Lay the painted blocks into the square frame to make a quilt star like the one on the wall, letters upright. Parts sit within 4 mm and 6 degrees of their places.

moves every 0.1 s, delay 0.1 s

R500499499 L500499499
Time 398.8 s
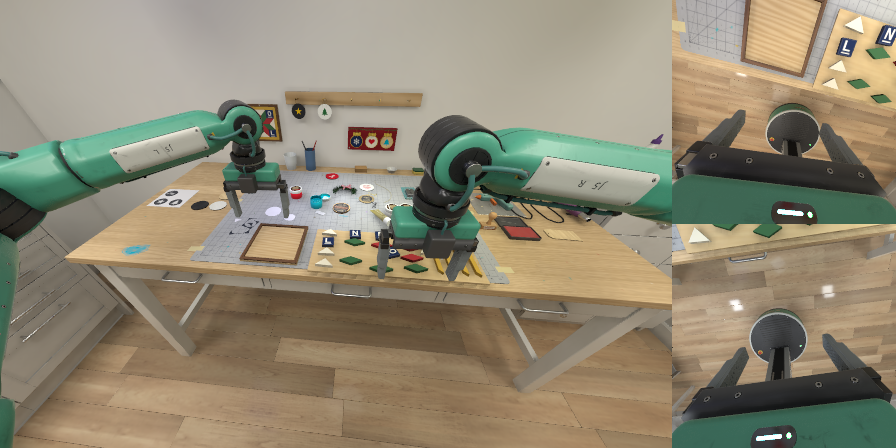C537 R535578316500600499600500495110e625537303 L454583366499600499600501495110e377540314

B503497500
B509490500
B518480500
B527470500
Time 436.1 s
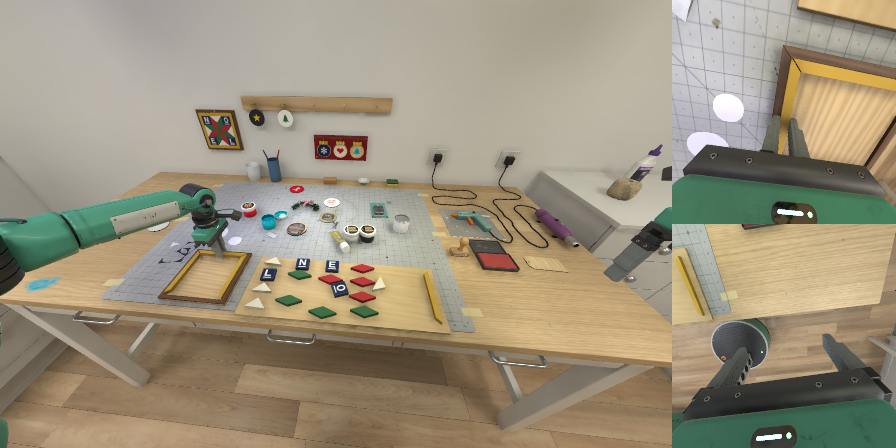C537 R634577311500600499600500495110e661559230 L403637387500600499488499401012e363561305

L499499499500500500510
L499499499500500500508
hold
hold
L500497499
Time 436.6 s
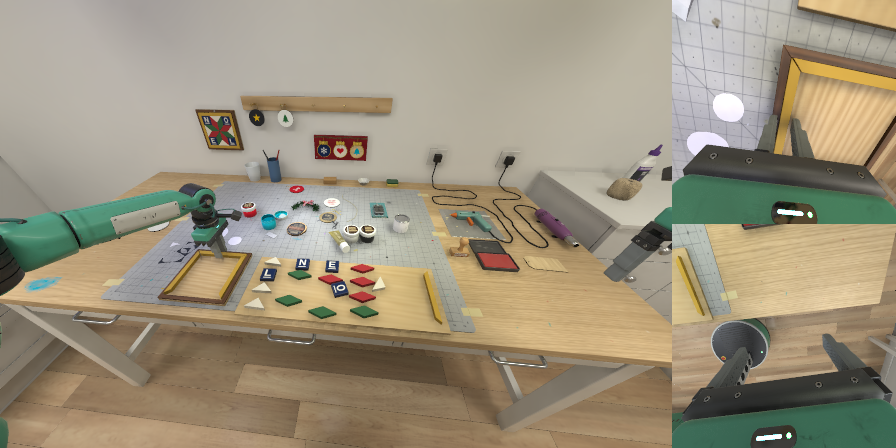C537 R634577311500600499600500495110e660559230 L403637387500600499488499401020e363561305

L501492499
L504485498501501500500
L513478496501504500500
L525476493500507500500
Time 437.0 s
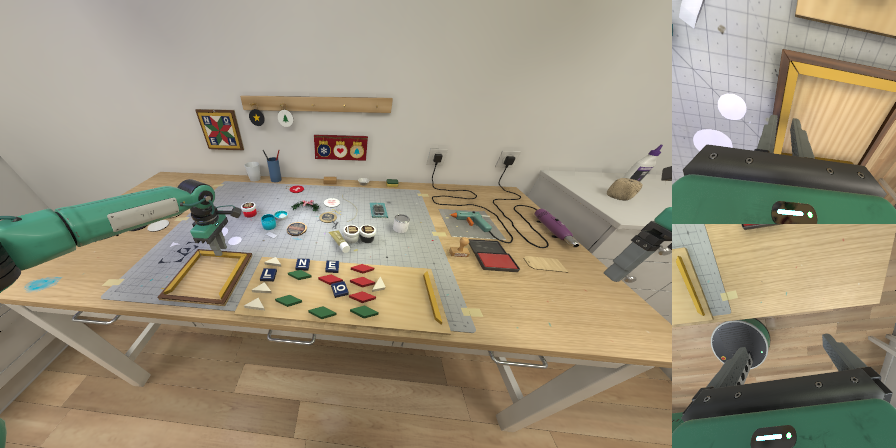C537 R634577311500600499600500495110e661559230 L406631386500600500485500401020e363558305

L540479489500511500500
L552486486500514500500e514492514
L559493485500516500500e519492518
L563497484500517500500
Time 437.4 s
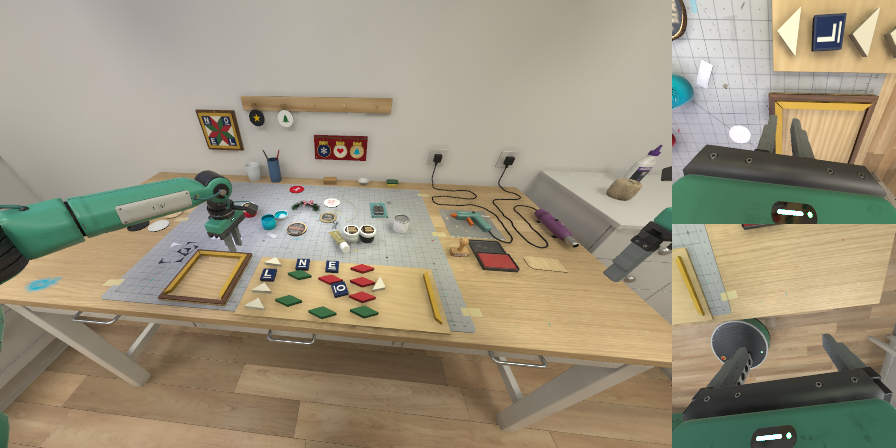C537 R634578311500600499600500495110e660559230 L427625381499600500466500406020e368555309

L564500483500518500500
L564500483500518499500
L563500483500518499500
L563499484500517500500
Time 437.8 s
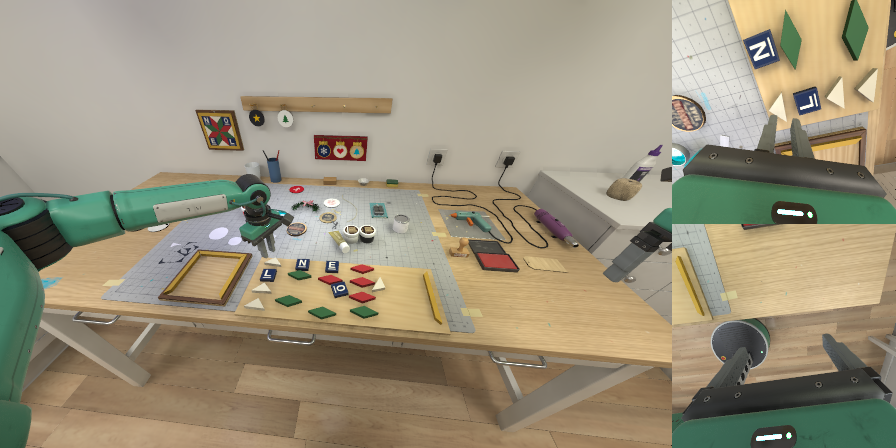C537 R634578311500600499600500495110e660559230 L454625373500600500442500418020e380555319

L563499484500517500500e540497524
L563499483500518500500
L562499484500517500500
L563499483500517499500
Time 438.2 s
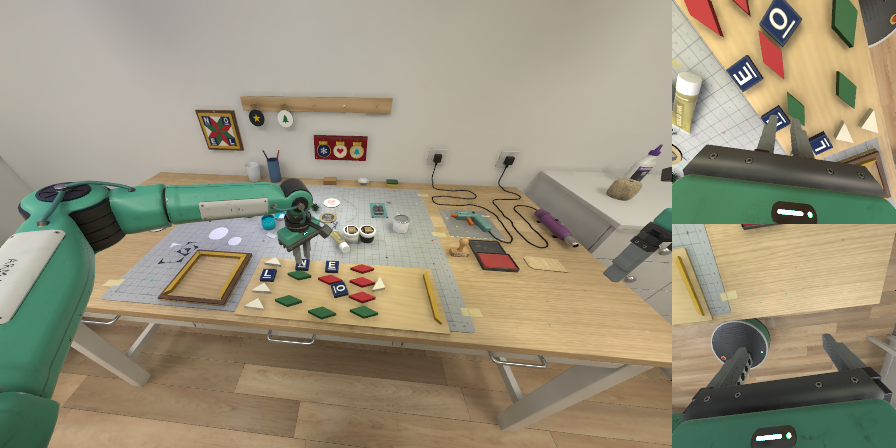C537 R634578311500600499600500495110e660559230 L482625366499600500423499436020e398554329

L562499483500517499500
L562499484500517499500
L563499484500517500500
L564499483500518500500
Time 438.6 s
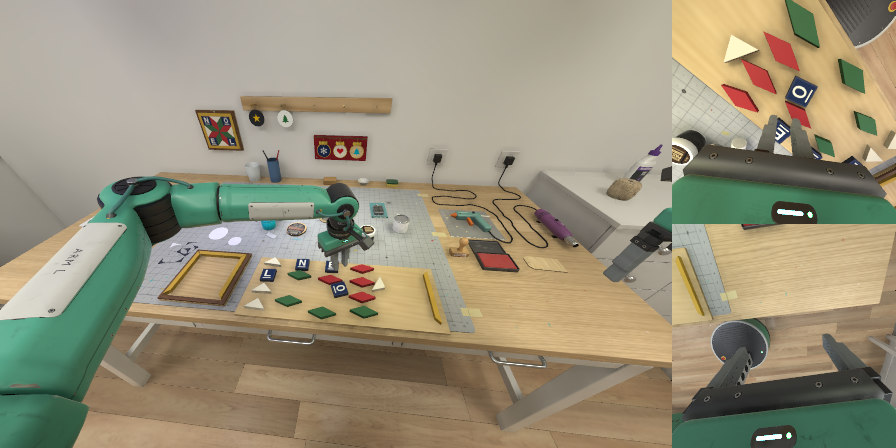C537 R634578311500600499600500495110e660559230 L509625359499600499409499458020e421556335

L563499483501518499500
L562500484501517499500
L562502484500517499500
L562505483500517500500
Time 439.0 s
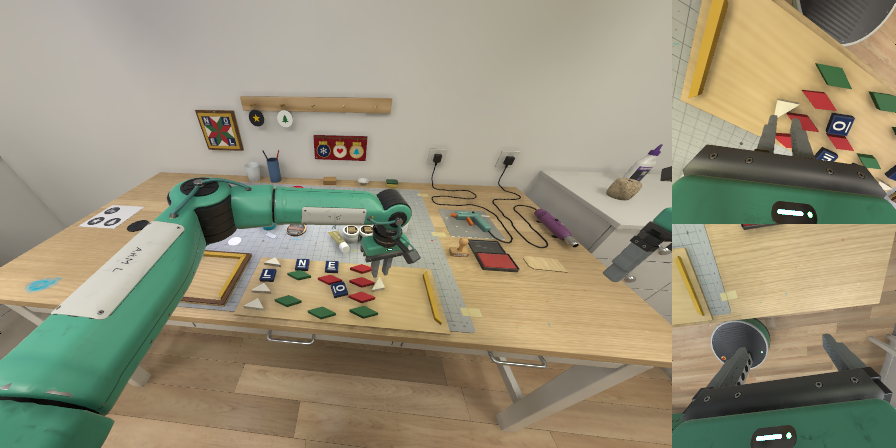C537 R634578311500600499600500495110e660559230 L537626352499600500401499483020e446558335

L561509483501517500500
L556511485501516499500
L546511488500513499500
L533510491500509500500
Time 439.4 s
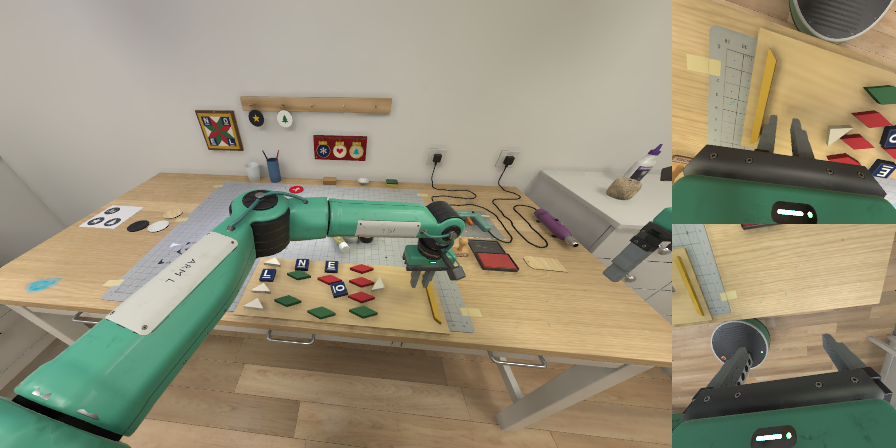C537 R633578311499600499600500495110e659559231 L561630346499600500400499506020e470562330

L517508496501505500500
L506505498501502499500
L501502499
hold
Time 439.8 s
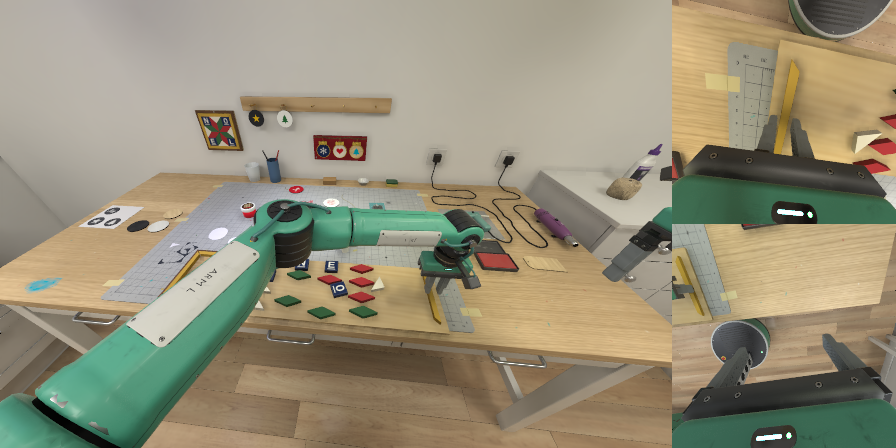C537 R633578311500600499600500495110e660559231 L566633344499600500401499511020e475564327

hold
hold
hold
hold
L497498499
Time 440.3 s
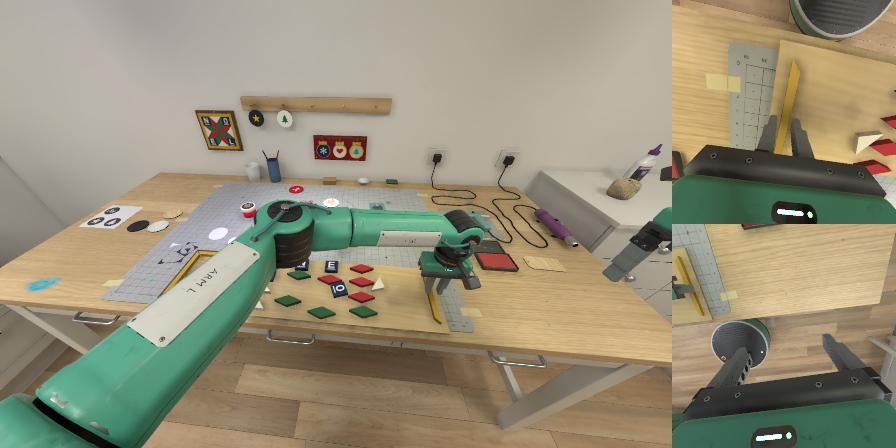C537 R633578311499600499600500495110e660559231 L566633345499600500401499511020e475564327

hold
hold
hold
L499504499
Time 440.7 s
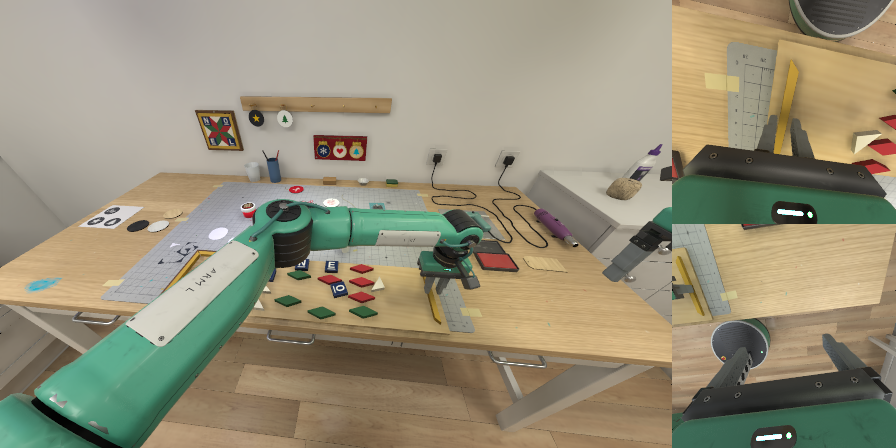C537 R633578311499600499600500495110e660559231 L566633345499600500401499511020e475564328

L499508499
L499509499
L499507500
hold
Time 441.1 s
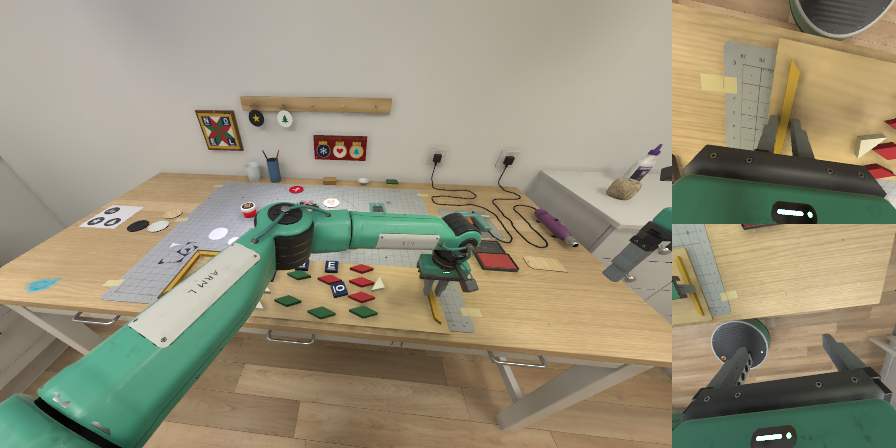C537 R633578311499600499600500495110e660559231 L566636345499600500401499511020e475566327

L499500499
L499499499500501500488
hold
hold
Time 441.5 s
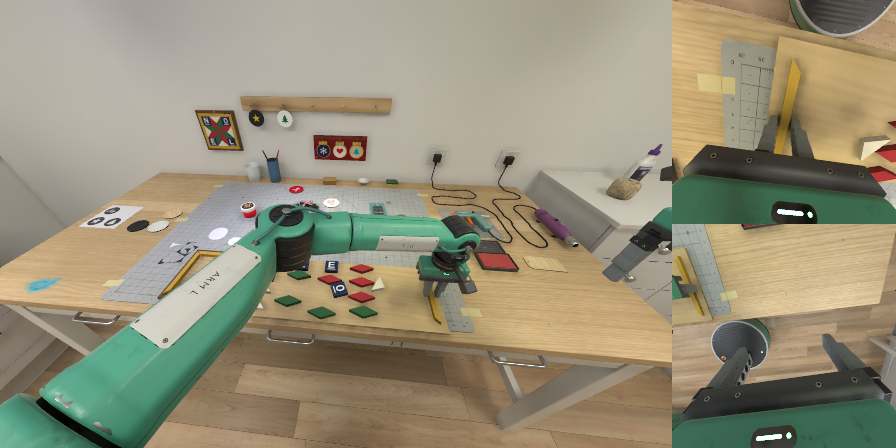C537 R633578311499600499600500495110e660559231 L566637345499600500401499512013e475566327

hold
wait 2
L498493499
L498486498
L496479498
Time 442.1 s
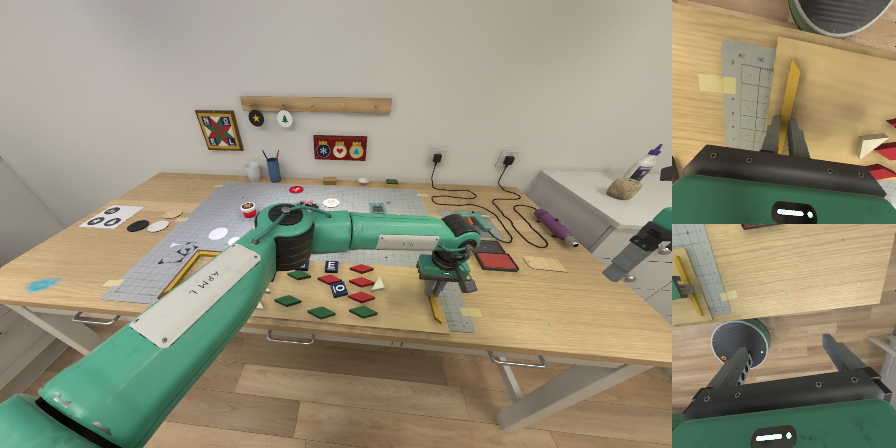C537 R633578311499600499600500495110e660559231 L566634345499600500401499512012e475565328

L491476499500502500500
L479478499500506500500
L464483499500509500500
L448491499500513500500
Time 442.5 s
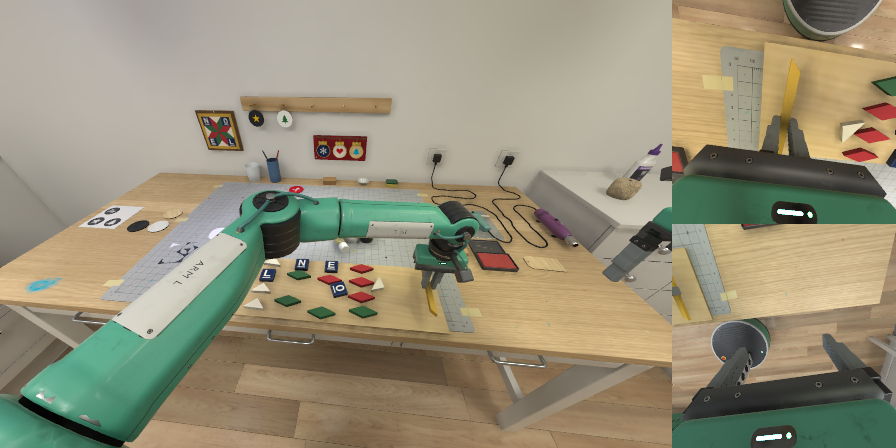C537 R633578311499600499600501495110e659559231 L557626345499600501402499519012e465559331

L437496500500516500500
L432499499499518500500
L430499499499519501500
L429500499499519501500e435494500
